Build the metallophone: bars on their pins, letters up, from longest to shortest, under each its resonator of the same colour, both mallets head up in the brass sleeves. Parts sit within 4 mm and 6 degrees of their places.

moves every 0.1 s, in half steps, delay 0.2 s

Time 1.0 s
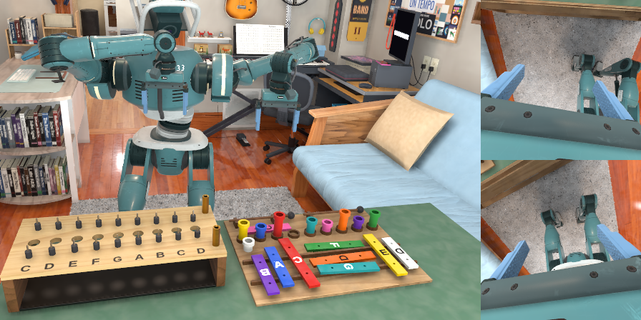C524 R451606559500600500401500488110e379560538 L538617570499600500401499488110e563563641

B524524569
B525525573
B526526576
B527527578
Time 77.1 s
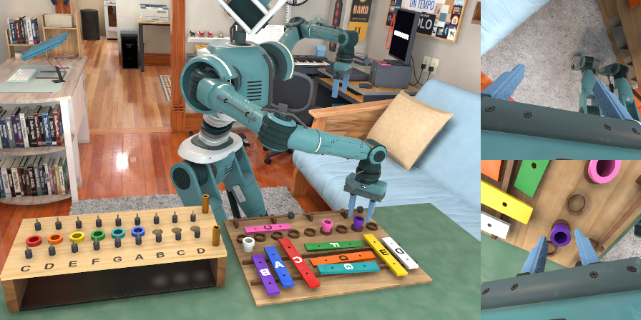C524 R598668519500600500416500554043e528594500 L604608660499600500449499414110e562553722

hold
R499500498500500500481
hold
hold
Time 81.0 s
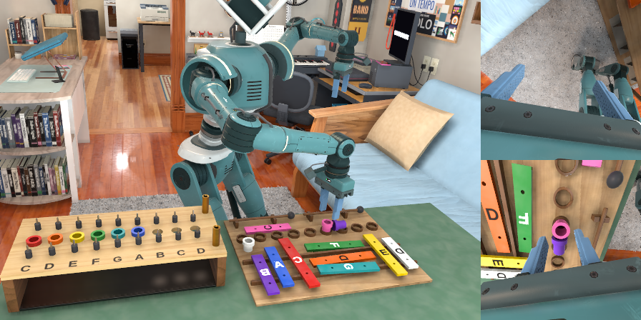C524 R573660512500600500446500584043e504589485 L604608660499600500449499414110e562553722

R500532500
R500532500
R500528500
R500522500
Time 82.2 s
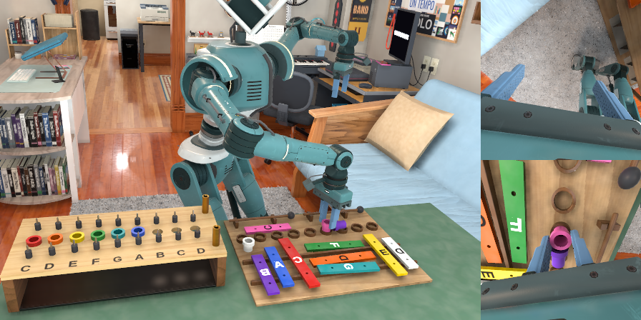C524 R573669513500600500446500584031e506594486 L604608660499600500449499414110e562553722

hold
R500498500500500500504
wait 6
R500474500
R495446498500498500500
R471438488500496500500
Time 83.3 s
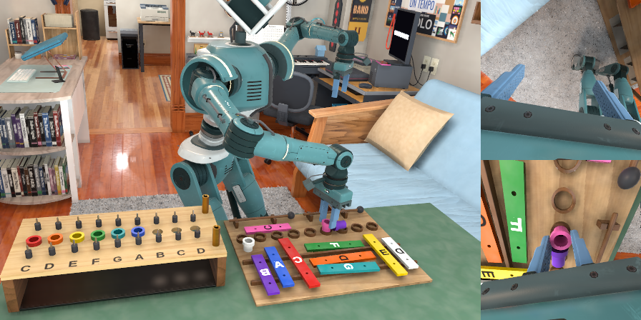C524 R573667513500600500446500584031e505593486 L604608660499600500449499414110e562553722

R445442478500492500500
R424454469500490500500
R411468464501490502500e404474478
R406474462501490502500
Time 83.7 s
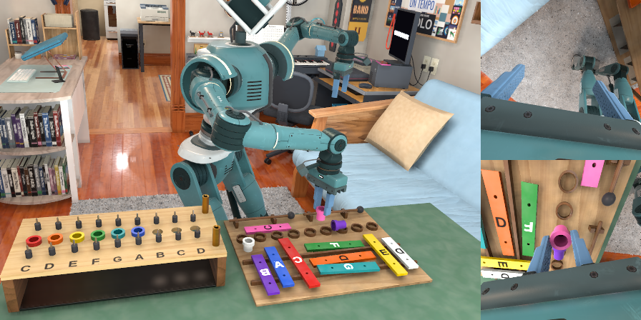C524 R563654508501600499442501581031e493587481 L604608660499600500449499414110e562553722

R408474463501490502500
R408474463501490502500
R408472463501490502500
R407472461500490500500
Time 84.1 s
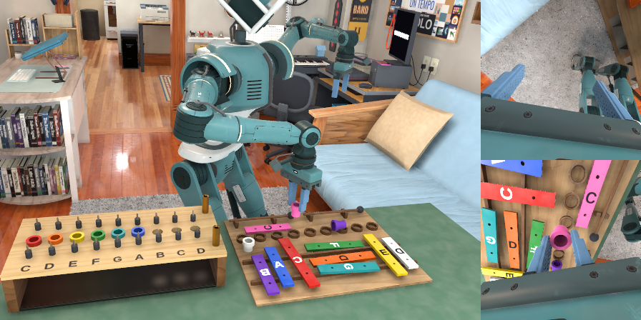C524 R542648499500600500435500576031e470583479 L604608660499600500449499414110e562552722

R408472463500490500500
R408474463501490502500
R408474463501490502500
R408472463501490502500e409502547
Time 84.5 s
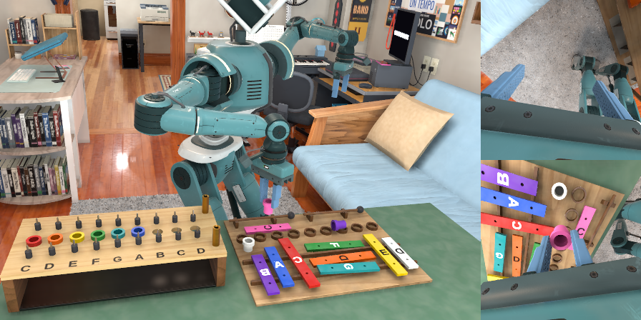C524 R521642491500600500430500571031e446580485 L604608660499600499449499414110e562552722

R407472461501490502500e416506553
R408474463500490500500e422506557
R408474463498490501500e432504559
R407476461499490503500e444506557
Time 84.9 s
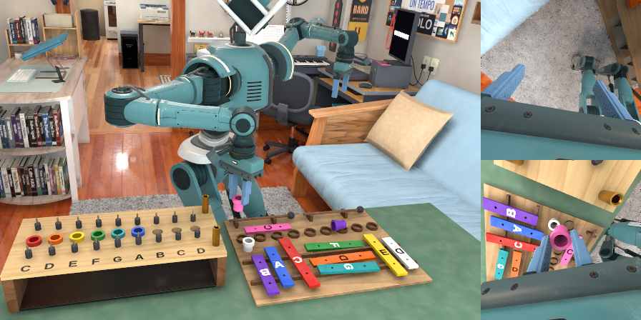C524 R501636482501600500424500565031e426581497 L604608660499600500449499414110e562553722

R409478460501490502500e451508553
R407488461500490500500e453506557
R408500463500490500500e463502551
R423522467501492502500e472500540
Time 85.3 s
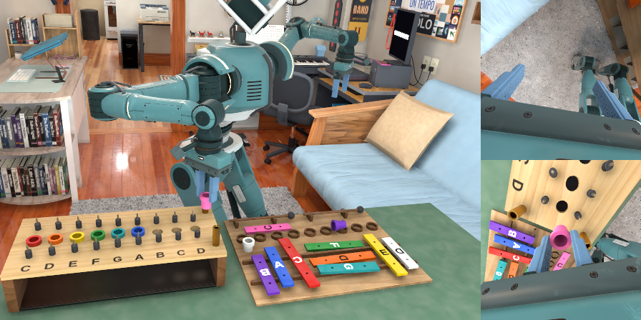C524 R480631473500600500419500559031e414583510 L604608660499600500449499414110e562553722

R444540476499494503500e485504526
R470546487498496501500
R491540495
R500524500
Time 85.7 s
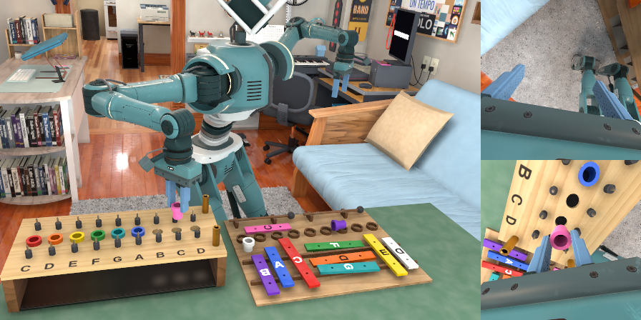C524 R467638468500600500417500555031e410583517 L604608660499600500449499414110e562552722

hold
hold
hold
hold
hold
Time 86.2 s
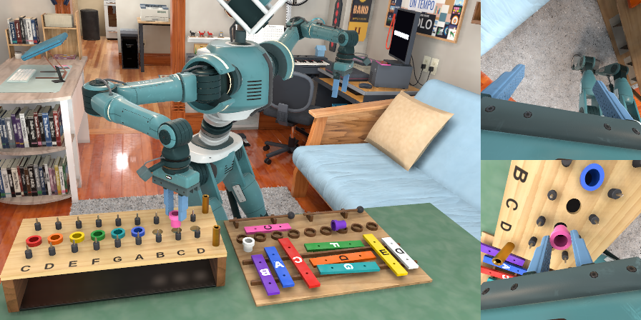C524 R467641468500600500416500555031e410583517 L604608660499600500449499414110e562553722

R502500499
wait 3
R501508502501500502500
R502516504499500503500
R501516502
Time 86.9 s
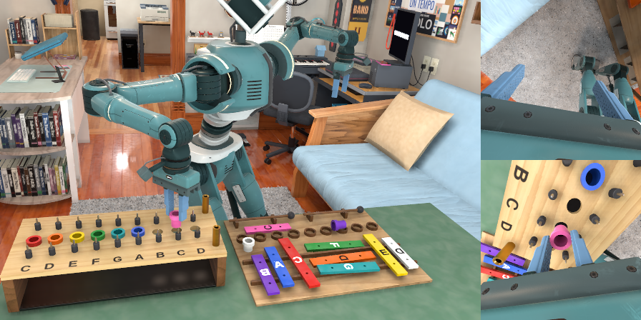C524 R467642468500600500417500555031e410583516 L604608660499600500449499414110e562553722

R500512500
R500512500
R500514500
R500526500
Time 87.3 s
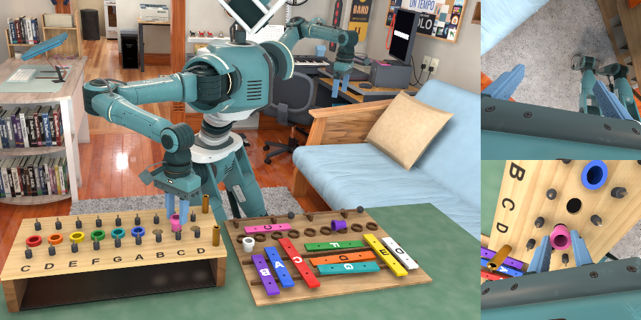C524 R468645468499600499416499555031e410582516 L604608660499600500449499414110e562553722

R500534500
R500524500e503506497
hold
hold
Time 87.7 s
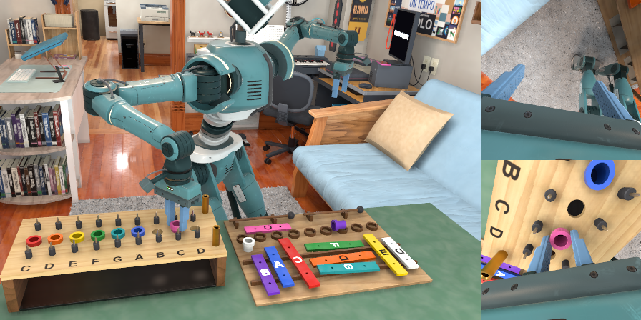C524 R468651468499600500417499555031e411583515 L604608660499600500449499414110e562553722

hold
R500500500500500500510
R500500500500500500508
hold
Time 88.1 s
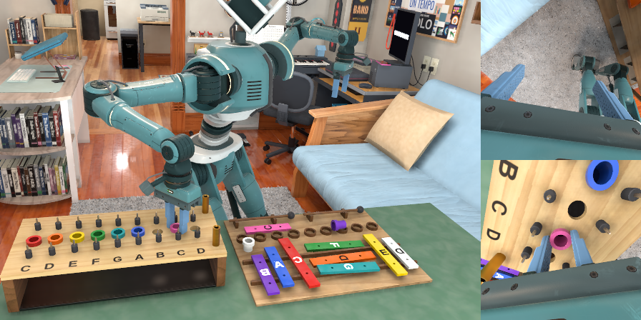C524 R468651468499600499417499555032e410583515 L604608660499600500449499414110e562553722

hold
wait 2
R500472500
R505444502
R530436515504506494500
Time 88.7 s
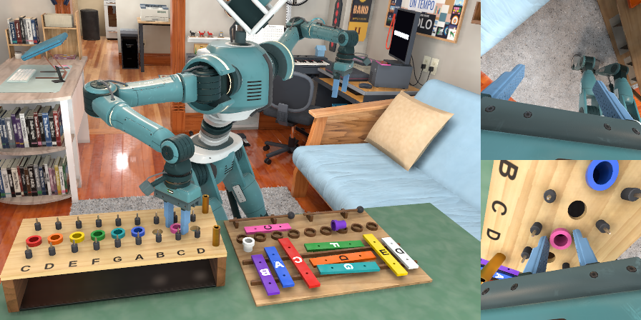C524 R468650468499600500417499555039e410583516 L604608660499600500449499414110e562553722

R559440527510512487504e514512481
R581452533511516485500
R594468538511518485500
R599484543513518484500
